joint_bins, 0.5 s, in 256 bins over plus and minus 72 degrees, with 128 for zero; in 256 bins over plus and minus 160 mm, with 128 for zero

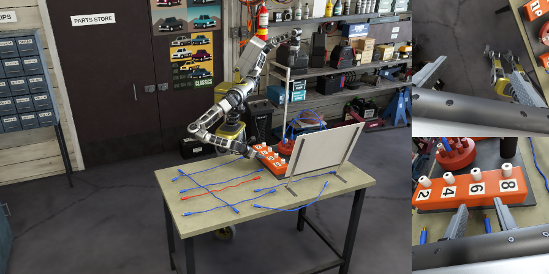R joints -52 50 43 114 117 -61 105, 306 -363 120, 51 68 -53, 80 -60 0, 46. L joints -4 133 34 84 135 -115 19, 325 360 520, 0 0 -100, 0 -100 0, 110. Torso joints 479. Base. Camera 787 -2089 1151, -39 80 -45, 91 42 -4

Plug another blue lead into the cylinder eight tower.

137 123 118 122 123 126 123 106 128 128 128 128 128 128 128 255 128 128 128 128
